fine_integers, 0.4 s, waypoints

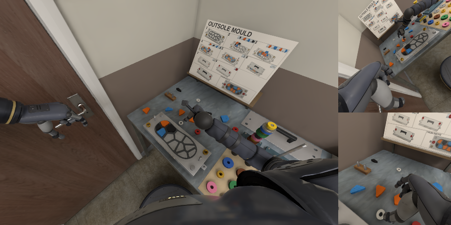R 498 -231 73, 38 30 -88, 65 -76 2, 49, tips 15 3 124, 15 91 126, 7 43 75, -10 40 66, -22 39 59. L 408 260 263, 1 0 -100, -44 90 0, 40, tips 15 -9 124, 15 -85 125, 6 -43 74, -10 -40 66, -22 -39 60. Base. Head -14 52. Camera 123 -18 630, 60 -15 -79, -25 -97 0
49808,-23139,7313,-27238,-10164,-7057,4934,1515,276,12443,1484,9077,12556,654,4343,7453,-1018,4046,6594,-2166,3907,5925,40826,25977,26315,-7004,30568,30,4028,1485,-868,12436,1458,-8463,12539,609,-4330,7401,-953,-4017,6598,-2163,-3904,5979,0,0,0,-2481,9084

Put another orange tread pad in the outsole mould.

49657,-26226,5944,-29606,-3276,-8560,4911,1522,284,12445,1487,9092,12555,656,4345,7376,-1019,4021,6524,-2143,3898,5927,40846,25978,26305,-7004,30569,26,4066,1482,-877,12437,1460,-8479,12539,609,-4393,7354,-950,-3987,6534,-2152,-3905,5988,1,0,5,-2467,9076
